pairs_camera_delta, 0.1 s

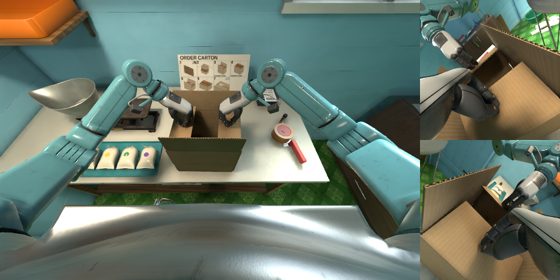R 73 -65 542, 4 53 85, -100 3 4, 0, tips 14 41 124, 21 49 124, 4 48 125. L -103 -64 542, -5 52 85, -100 -2 -4, 0, tips 14 -39 125, 21 -47 124, 4 -49 125. Base. Head 0 58. Camera 695, 0 -52 -85

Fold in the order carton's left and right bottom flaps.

R: position x=-12 y=+20 z=+32 rotation rx=+0.0 ry=+8.5 rz=-5.2 thumb thumb_x=+1 thumb_y=+4 thumb_z=-2 index index_x=+0 index_y=+0 index_z=+1 middle middle_x=+0 middle_y=+1 middle_z=+1 | L: position x=+11 y=+20 z=+32 rotation rx=+0.0 ry=-8.5 rz=+5.2 thumb thumb_x=+2 thumb_y=-5 thumb_z=-2 index index_x=+0 index_y=-1 index_z=+0 middle middle_x=+0 middle_y=+0 middle_z=+0 | base forward=+0 left=+0 turn_left=+0.0
